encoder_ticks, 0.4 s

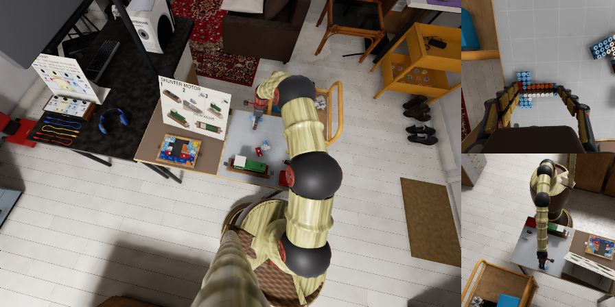R joints -25 50 30 63 0 37 104, 649 292 20, -1 0 -100, -98 -19 1, 89. Torso joints 339. Base. Camera 32 218 1003, 33 13 -93, 38 -92 0
1761,2621,2389,2765,2048,2467,3236,89,339,0,0,2048

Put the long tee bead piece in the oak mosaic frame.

1759,2611,2392,2773,2048,2465,3237,81,339,0,0,2048
